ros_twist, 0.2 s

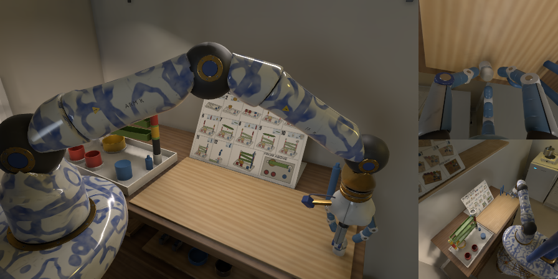R 423 -521 60, 19 -3 -98, 96 -18 19, 40, tips 0 -28 146, 24 14 147, -24 14 147. Base. Camera -151 -484 554, 78 45 -44, 50 -87 0

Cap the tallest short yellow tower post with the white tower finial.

twist: {linear: {x: 0.000, y: 0.001, z: -0.081}, angular: {x: 0.00, y: 0.00, z: 0.00}}
gripper: {position: 0.040}
thumb: {thumb_x: 0.000, thumb_y: 0.000, thumb_z: 0.000}
index: {index_x: 0.000, index_y: 0.000, index_z: 0.000}
middle: {middle_x: 0.000, middle_y: 0.000, middle_z: 0.000}
cmd_vel: {linear: {x: 0.000, y: 0.000}, angular: {z: 0.00}}
